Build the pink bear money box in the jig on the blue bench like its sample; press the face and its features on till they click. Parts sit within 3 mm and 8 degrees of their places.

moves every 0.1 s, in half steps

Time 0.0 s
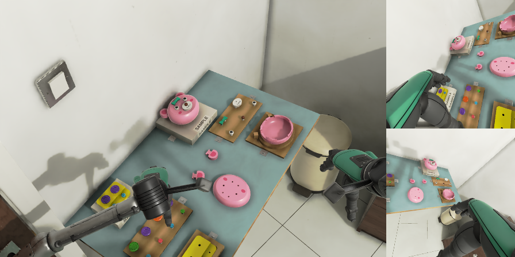C551 R559676346500600501480499598096t515488623i521606624m504606625r487607622l472604602e607647251 L467704359500600500519500402096t515512623i521394624m504394625r487393622l472396602e394675301

hold
B500498501
B501494505
B502488510
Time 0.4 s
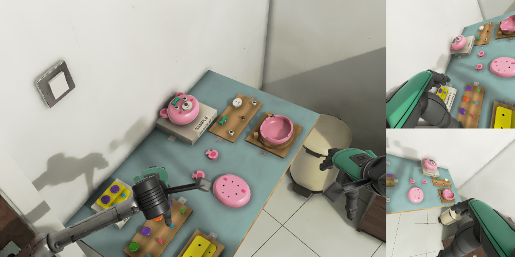C551 R559675347500600501479499598096t515488623i521606624m504606625r487607622l472604602e608647252 L466703359500600500520500402096t515512623i521394624m504394625r487393622l472396602e395675301

B504481514
B505474519
B506468523
B507463528
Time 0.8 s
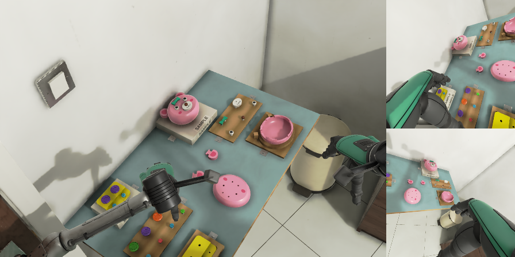C551 R564676356500600501474499596096t515488623i521606624m504606625r487607622l472604602e617647263 L471704362500600500526500403096t515512623i521394624m504394625r487393622l472396602e401675300

R502500500 B509458532
B510454535
B511450538
L502500502 B512446541
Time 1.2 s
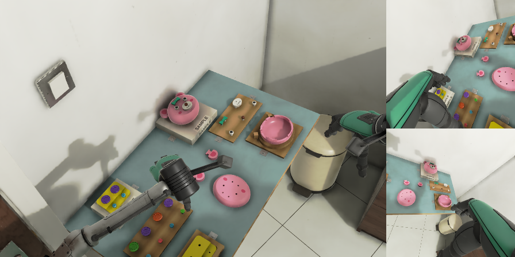C551 R569676372500600501463499593096t515488623i521606624m504606625r487607622l472604602e631647284 L476704368500600500537500407096t515512623i521394624m504394625r487393622l472396602e413675299

B512442544
B513439546
B514437548
B514436549
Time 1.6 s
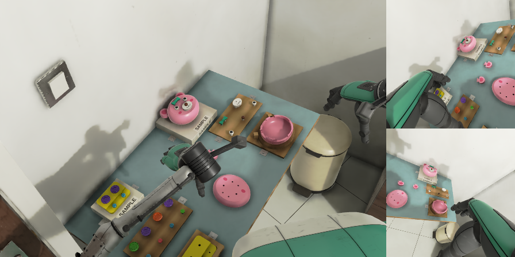C551 R574676393500600501451499587096t515488623i521606624m504606625r487607622l472604602e648647315 L483703377500600500549500413096t515512623i521394624m504394625r487393622l472396602e430675300

B514435549
B514435550
B515435550
B514436549
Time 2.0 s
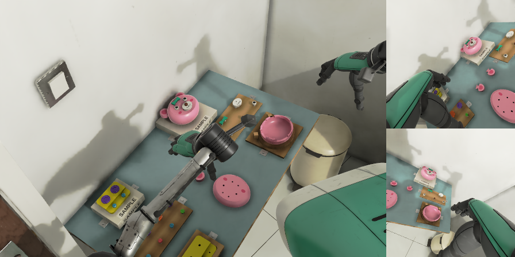C551 R576676417500600501438499579096t515488623i521606624m504606625r487607622l472604602e660647350 L488703387500600500562500421096t515512623i521394624m504394625r487393622l472396602e447675302

B514438547
B513440545
B512443543
B511446541
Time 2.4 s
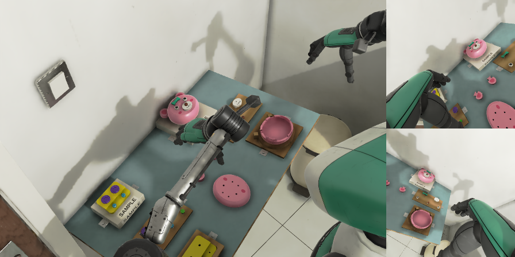C551 R575676439499600501428499570096t515488623i521606624m504606625r487607622l472604602e667647384 L491704397500600500572500430096t515512623i521394624m504394625r487393622l472396602e462675307

B511450538
B510454535
B508459531
B507465527
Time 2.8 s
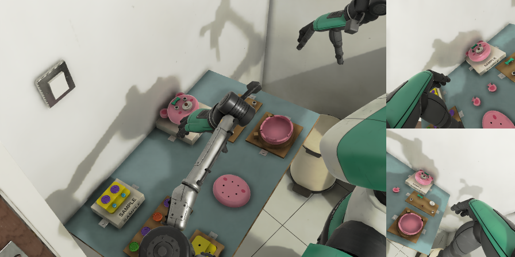C551 R572676455499600501421499562096t515488623i521606624m504606625r487607622l472604602e669647410 L493704405500600500578500438096t515512623i521394624m504394625r487393622l472396602e474675313

B506470522
B505476518
B503482514
B502488509
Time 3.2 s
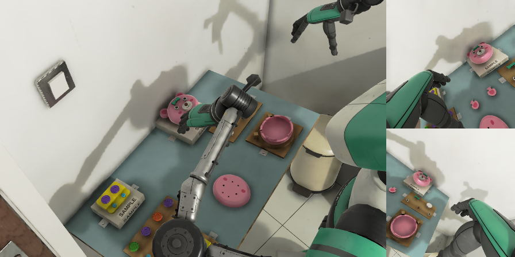C551 R569676462499600500418499558096t515488623i521606624m504606625r487607622l472604602e669647425 L493704408500600500581500442096t515512623i521394624m504394625r487393622l472396602e480675316

hold
hold
hold
hold
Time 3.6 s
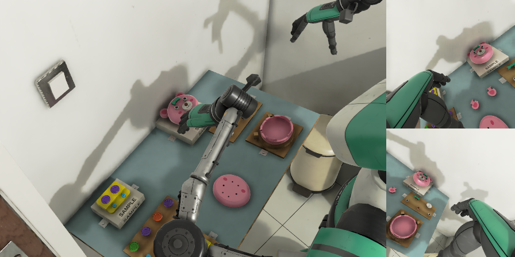C551 R569676462499600501418499558096t515488623i521606624m504606625r487607622l472604602e669647427 L493704408500600500582500442096t515512623i521394624m504394625r487393622l472396602e480675317

hold
hold
hold
Ri498500500m500487500r500495501
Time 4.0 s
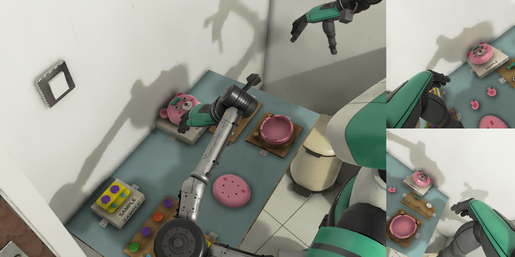C551 R569676463499600501418499558096t515488623i521606624m504606625r487607622l472604602e669647426 L493704408500600500582500442096t515512623i521394624m504394625r487393622l472396602e480675317

Ri496500500m500461491r500472499l501485506
Ri495500500m501443468r501440477l505454502
Rm502453453r502441452l507437478
Ri498500500m502476459r505465447l506452454
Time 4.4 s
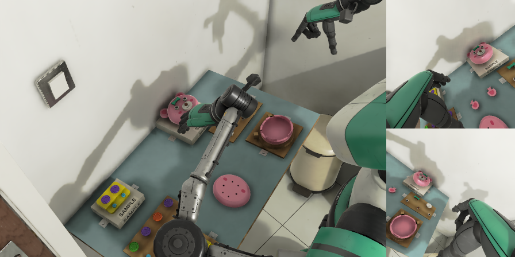C551 R569676462499600501418499558072t515488623i516604624m505546587r490542588l476547595e669647426 L493704408500600500582500442096t515512623i521394624m504394625r487393622l472396602e480675317

Rr503492467l505480457
Rr500499491l501499478
Rr500500498l501500496
Rr499500498l500501497
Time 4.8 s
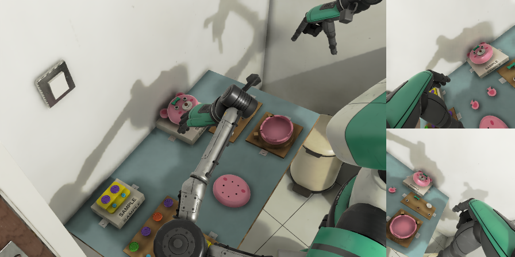C551 R569676462499600501418499558072t515488623i516605624m506543575r490540568l479538562e669647426 L493704408500600500582500442096t515512623i521394624m504394625r487393622l472396602e480675317

Rr500500498l500500498e498522516
Rr500500498l500501498e497538530
Rl500500499e495532526
hold
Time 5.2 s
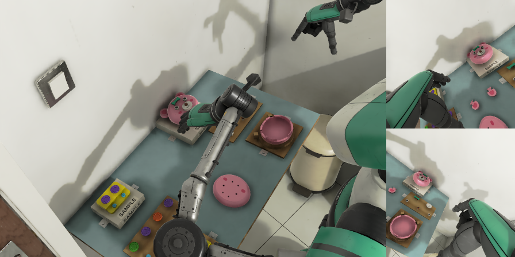C551 R569676463499600501418499558072t515488623i516605624m506543574r490540566l479539560e669652431 L493704409500600500582500442096t515512623i521394624m504394625r487393622l472396602e480674317

hold
hold
R487512492500492500500t500503501i500497501 L482500482
R469528486500482500500t500509501i499492501 L462502465500502500500
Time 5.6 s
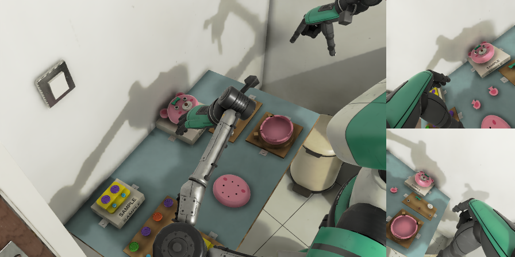C551 R568678462499600501416499554069t515489623i516604624m506543574r490540566l479539560e668653432 L491704406500600500581500442096t515512623i521394624m504394625r487393622l472396602e480675315

R450548478500470500500t500511501i500489501 L438504445500504500500
R435562470500460500500t500512500i500488500 L422504429500506500500
R421574465500452500500t500511500i500487500 L411504419500506500500e494508393
R416582462500448500500t500512500i500487500 L407506415500506500500e503504390
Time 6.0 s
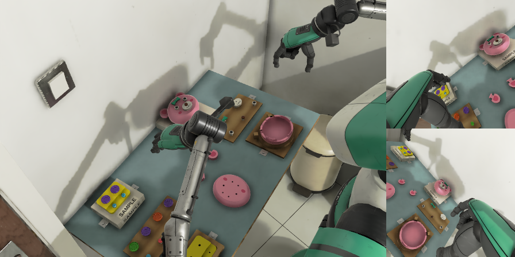C551 R553692455500600501403500526046t515504624i515587625m506543574r490540566l479539560e660661443 L474705391500600500579501439096t515512623i521394624m504394625r487393622l472396602e478677296

R412586462500446502500t500507500i500493500 L405504413500506500500
R410586462500446502500t501525498i502477498m500500498r500501498l500501498 L409504417500506500500
R410586460500446502500t500503500i500497500m500501500r500501500l501500500e389628540 L420504426498506500500
R410586458500446502500t500502500i500496500 L434504440
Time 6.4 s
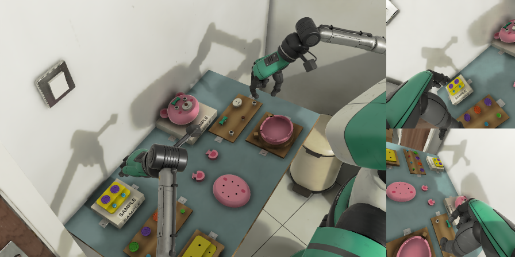C551 R534711448500600500401500486024t516519624i516573625m506544574r490540565l479539559e639688456 L455706374500600500576500435096t515512623i521394624m504394625r487393622l472396602e480679277

R410586458500444500500i499509501m500500501l500500501 L454502459500502500500
R410586460500444500500 L473502473500502500500
R410586460500446502500t500499500 L485500486
R412586460500446502500
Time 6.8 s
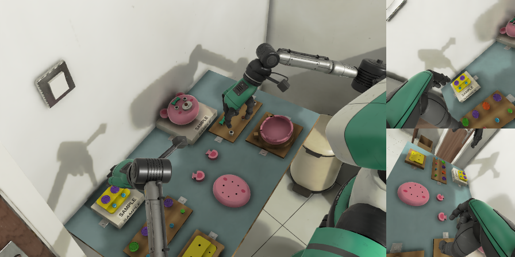C551 R514730439500600499415500447032t515515624i515579626m506543574r490541566l478539560e615705455 L450706369500600500575500434096t515512623i521394624m504394625r487393622l472396602e482679271

R418580462502448502500
R425572467502454502500
R442556475500464502500
R460538481500476502500
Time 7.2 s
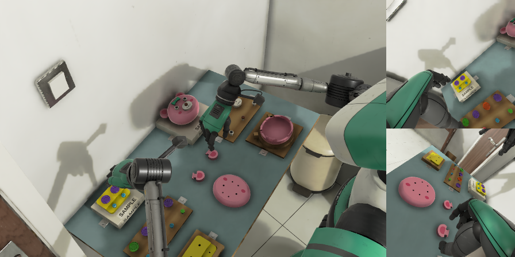C551 R499744433500600499436500423032t515515624i515580626m506543574r490541566l478539560e595712449 L449706369500600500575500434096t515512623i521394624m504394625r487393622l472396602e482679271

R473524489502484502500
R483518492502488500500
R491510495500494500500
hold
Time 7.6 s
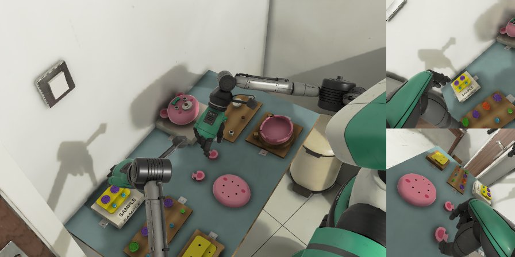C551 R496747431500600500441500419032t515515624i515580626m506543574r490541566l478539560e589713446 L450706369500600500575500434096t515512623i521394624m504394625r487393622l472396602e482679271

hold
hold
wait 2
R498518504
R495538507
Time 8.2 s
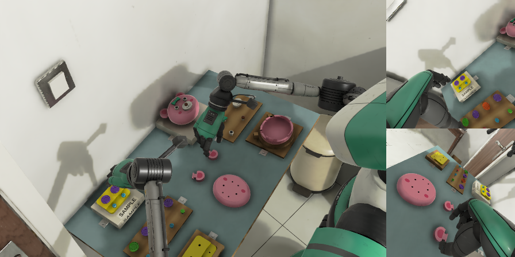C551 R496748432500600500441500419032t515515624i515580626m506543574r490541566l478539560e589713446 L450706369500600500575500434096t515512623i521394624m504394625r487393622l472396602e482679271

R497540506
R500532502
R500528500
R500522500
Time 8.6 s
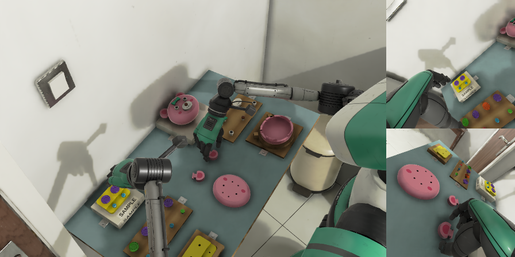C551 R495756433500600500441500419032t515515624i515580626m506543574r490541566l478539560e589715445 L450706369500600500575500434096t515512623i521394624m504394625r487393622l472396602e482679271

R500512500
hold
hold
hold
Rt500506500i500495500
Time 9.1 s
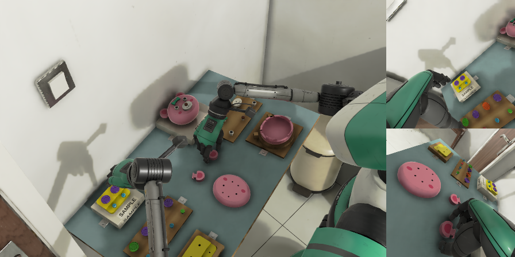C551 R495758433500600500441500419032t515515624i515580626m506543574r490541566l478539560e589716444 L450706369500600500575500434096t515512623i521394624m504394625r487393622l472396602e482679271

hold
Ri500495500
Rt500504500i500494500
Rt500504500i500494500
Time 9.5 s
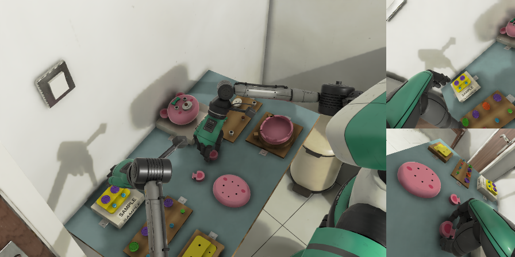C551 R495758433500600500441500419022t515521624i515573626m506543574r490541566l478539560e589716444 L450706369500600500575500434096t515512623i521394624m504394625r487393622l472396602e482679271

Ri500494500
Rt500504500i500494500
Rt500504500i500493500
Rt500503499i500495499
Rt500510498i501489497m500500497r500500498l501500498
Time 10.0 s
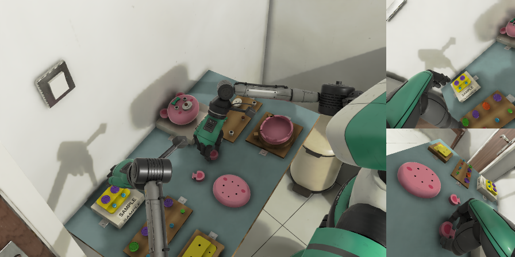C551 R495758433500600500441500419018t515523625i515569626m506543574r490541566l478539559e589716444 L450706369500600500575500434096t515512623i521394624m504394625r487393622l472396602e482679271

Rt501516496i502483495r500500497
Rt501518496m500500497l501500497
R500496500t501519495i502483495m500500497r500500497
R500490500m500500497r500500497l500500498
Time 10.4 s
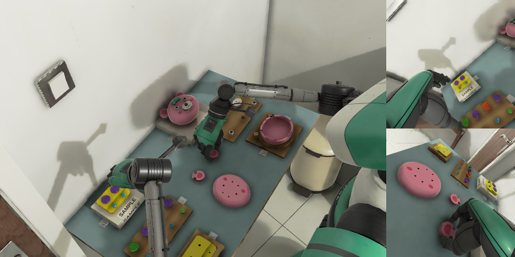C551 R495757433500600500441500419017t515524624i515568625m507544570r490540562l479539556e589716444 L450706369500600500575500434096t515512623i521394624m504394625r487393622l472396602e482679271

R502474500500504500500m500500497l500500498
R508456503500514500500i503482495m500500497r500500497l500500498
R519454506500534500500
R531470512500556500500m500500497r500501497l500501498e571496526 L502498500
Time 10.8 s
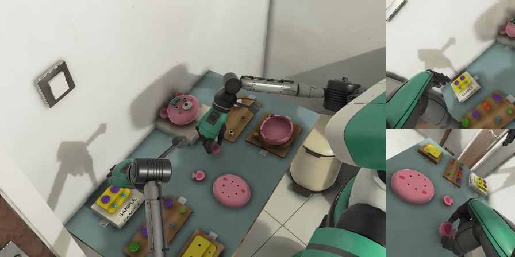C551 R498750434500600500428500431017t515524624i515568625m507544567r491540559l479540554e593715447 L450706369500600500575500434096t515512623i521394624m504394625r487393622l472396602e482679271

R541484515500570500500
R542486517500574500500m500500497r499501498l500501498
R541486515498576500500
R539486514498576500500
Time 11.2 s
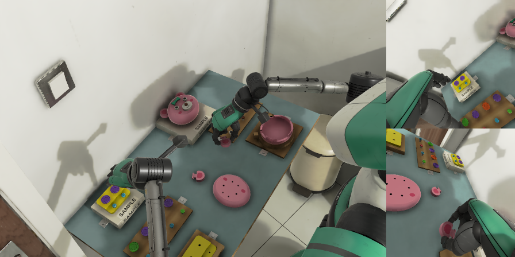C551 R507747437500600500402500479017t515524624i515568625m507544564r490541557l478541552e611714451 L450706369500600500575500434096t515512623i521394624m504394625r487393622l472396602e482679271

R539488514500574500500m500501499r500501499l500501499
R538488516500574498500
R540488517500576498500
R540488517500576500500
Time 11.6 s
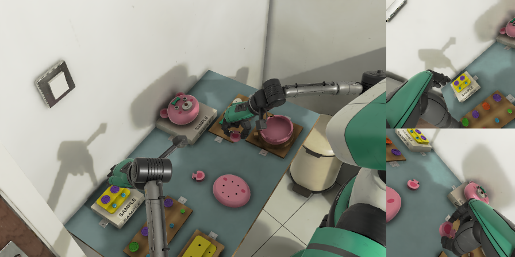C551 R515744441499600500406499534017t515524624i515568625m507545563r490542556l478542551e620713451 L450706369500600500575500434096t515512623i521394624m504394625r487393622l472396602e482679271

R540492517500576500500
R540494517500576498500
R540496517498576498500
R540500517498576498500
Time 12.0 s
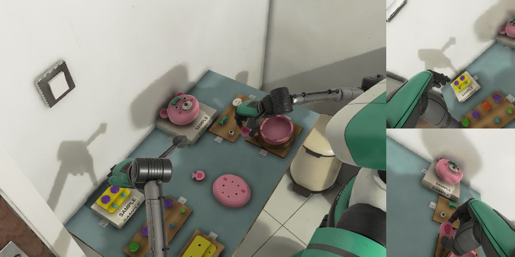C551 R523743444498600500433499574017t515524624i515568625m507545563r490542556l478542551e620716450 L450706369500600500575500434096t515512623i521394624m504394625r487393622l472396602e482679271

R542502517500576496500
R541502515500576496500
R537508514500566496500e473514489
R527518509500550496500e483484510
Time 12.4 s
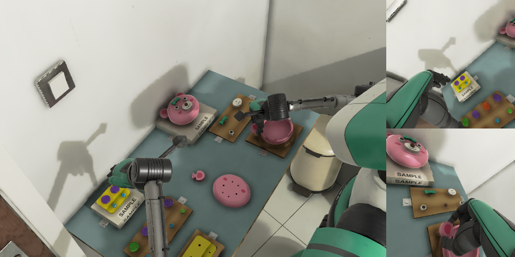C551 R532744447499600500485500599017t515524624i515568625m507545563r490542556l478542551e615720447 L450706369500600500575500434096t515512623i521394624m504394625r487393622l472396602e482679271

R517518506500532498500e491466523
Re496476516
R502502502
hold
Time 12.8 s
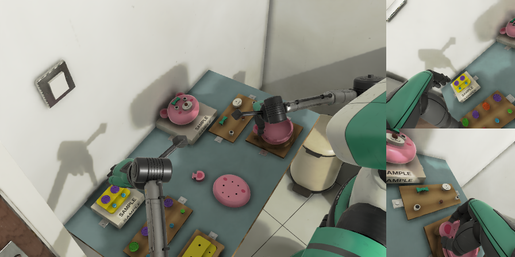C551 R534746448499600500494500600017t515524624i515568625m507545563r490542556l478542551e614716450 L450706369500600500575500434096t515512623i521394624m504394625r487393622l472396602e482679271

hold
R500508500
R500516502
R500518502
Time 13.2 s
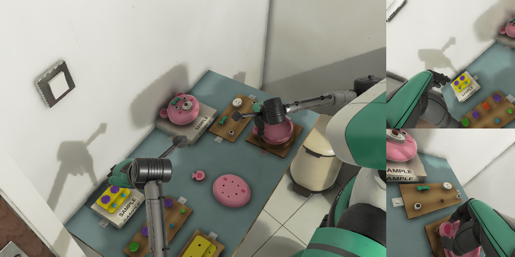C551 R534748448500600500494500600017t515524624i515568625m507545563r490542556l478542551e615716449 L450706369500600500575500434096t515512623i521394624m504394625r487393622l472396602e482679271

R500512502
R500510500
R500510500
hold
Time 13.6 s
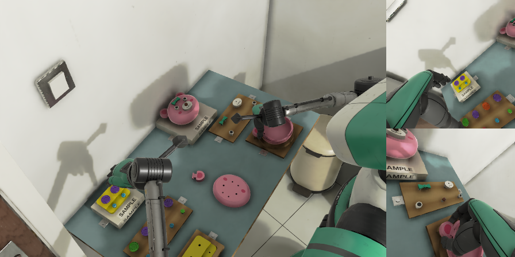C551 R534751448500600500494500600017t515524624i515568625m507545563r490542556l478542551e615717449 L450706369500600500575500434096t515512623i521394624m504394625r487393622l472396602e482679271

R500502500
hold
hold
R500500500t501513497i502487497r500501500 L504500480
R500502500t500505499i500495499 L509500461
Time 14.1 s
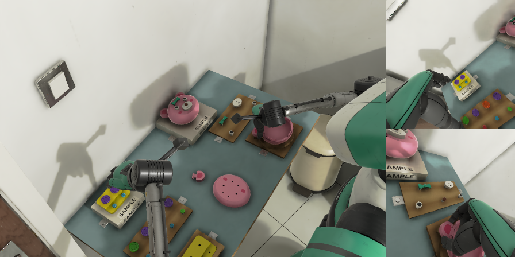C551 R533751449500600500494500600017t515524624i515568625m507545563r490542556l478542551e615717449 L450706367500600500575500434096t515512623i521394624m504394625r487393622l472396602e483679270

Rt500499500i500501500r500499500 L510498447
R502502498t500499500i500501500r500499500 L511498443
Rt500498500i500502500 L509500453
R500500500t500498500i500502500 L508500467
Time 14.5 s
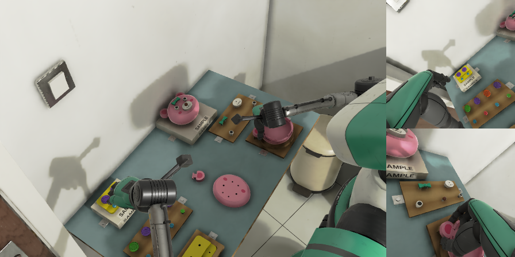C551 R534751448500600500494500600021t515522624i515571626m507545563r490542556l478542551e616717449 L452706356500600500575500434096t515512623i521394624m504394625r487393622l472396602e488678259

Rt500494500i500506500m500500502r500500501l500499501 L504500482
Rt500492500i500509500m500499506r500498503l500500503
R500496500t500494500i500507500r500499506l500499503
R500490500m500500506l501497504
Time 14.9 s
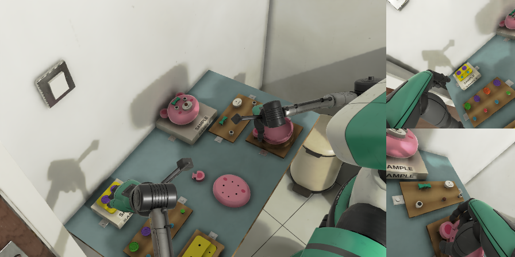C551 R534751448500600500494500600031t515515624i514579626m507544568r490540559l478541554e616717449 L452706355500600500575500434096t515512623i521394624m504394625r487393622l472396602e489678257

R496470498m500500506r500500503l501498505
R487454490r500500502l500500503e471464523
R461464471498504500500r500500502l500501503e438434535
R437486455500506498500r500500502l500500502e405428525
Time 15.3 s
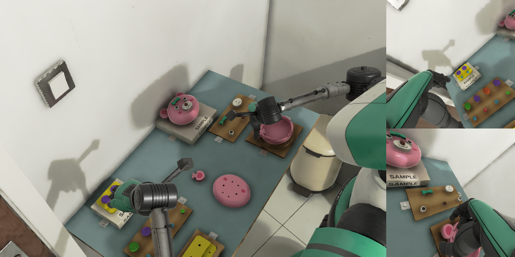C551 R528744444499600500496500600032t515514624i514579626m507544573r490540564l478540558e609710453 L453706355500600500575500434096t515512623i521394624m504394625r487393622l472396602e489678257

R418500442500508498500m500500501r500500502e385438503
R411504433500510500500r500500502e379454482
R407506431500510500500e379468464
R405508431500508500500e387480449
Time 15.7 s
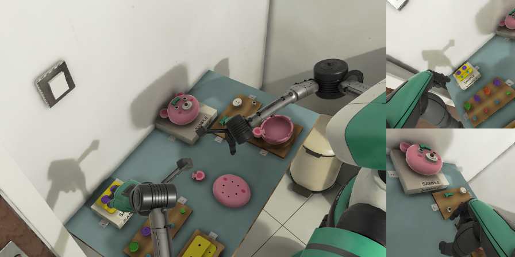C551 R508745430501600500503500600032t515514624i514579626m507543574r490540566l478539560e583700450 L452706355500600500575500434096t515512623i521394624m504394625r487393622l472396602e489678257

R405506431500508502500e394474440
R409506431500508502500e401462434
R420506441500508502500e415456436
R435504450500506502500e434460440
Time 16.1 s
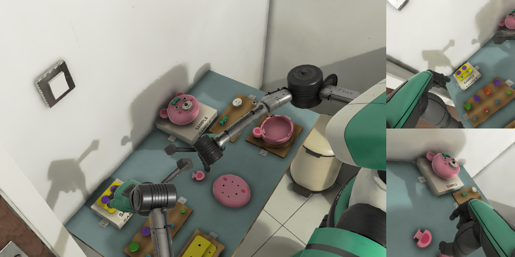C551 R490747417500600500509500600032t515514624i514579626m507543574r490540566l478539560e561692436 L452706355500600500575500434096t515512623i521394624m504394625r487393622l472396602e489678257

R452502466500504502500e455468453
R468500478e472482467 L502498500
R485500488e486494482
R494500495500500500500
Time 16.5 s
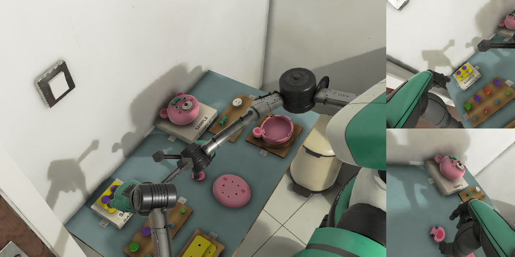C551 R483747412500600500511500599032t515514624i514579626m507543574r490540566l478539560e554688428 L453706355500600500575500434096t515512623i521394624m504394625r487393622l472396602e489678257

hold
hold
R502520498500502500500
R504538496500504500500
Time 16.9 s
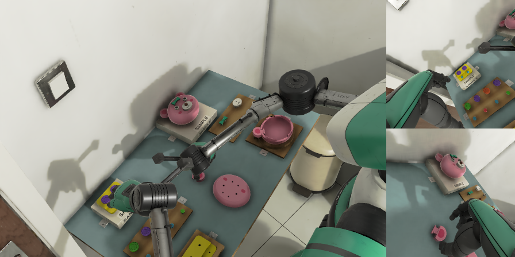C551 R484750412500600500512500599032t515514624i514579626m507543574r490540566l478539560e554689427 L453706355500600500575500434096t515512623i521394624m504394625r487393622l472396602e489678257

R502542498500504500500
R502536498
R500530498
R500524500
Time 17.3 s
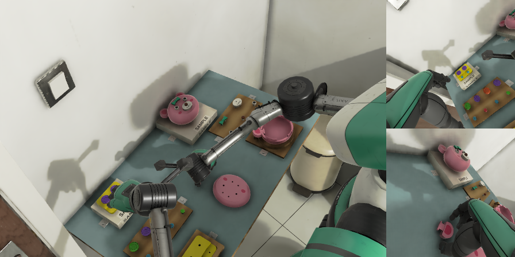C551 R484758412500600500513500599032t515514624i514579626m507543574r490540566l478539560e554693426 L453706355500600500575500434096t515512623i521394624m504394625r487393622l472396602e489678257

R500512500
Ri501500500
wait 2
Rt500505500i500495500
hold
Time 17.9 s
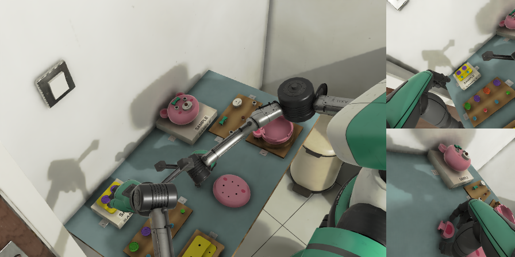C551 R484758412500600500513500599031t515515624i515579626m507543574r490540566l478539560e554694425 L453706355500600500575500434096t515512623i521394624m504394625r487393622l472396602e489678257

hold
Rt500505500i500494500
Ri501494500
Ri501494500
Rt501505500i501493500
Ri500493500
